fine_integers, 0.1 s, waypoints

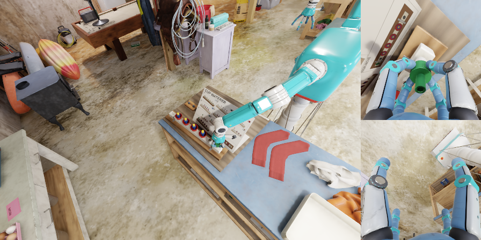R 310 -375 1235, 1 1 -100, 1 100 1, 126, tips 0 -73 123, 72 0 123, 0 72 123, -72 0 123. L 202 791 944, 2 0 -100, -98 17 -2, 29, tips 0 21 123, 21 0 123, 0 -22 123, -21 0 123. Base. Camera -77 1215 1849, 53 -34 -78, -67 -73 -14
30997,-37452,123524,219,31290,229,12610,0,-7259,12320,7243,0,12326,0,7242,12326,-7246,0,12324,20244,79097,94440,-20118,24008,-212,2939,0,2094,12294,2137,0,12312,0,-2185,12302,-2143,0,12319,0,0,0

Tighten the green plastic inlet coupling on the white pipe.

30997,-37435,123525,359,31307,195,12610,0,-7253,12323,7235,0,12329,0,7235,12329,-7235,0,12329,20269,79152,94483,-10969,29295,-132,1548,0,704,11627,39,0,11310,0,-284,11397,-134,0,11340,16,2,2
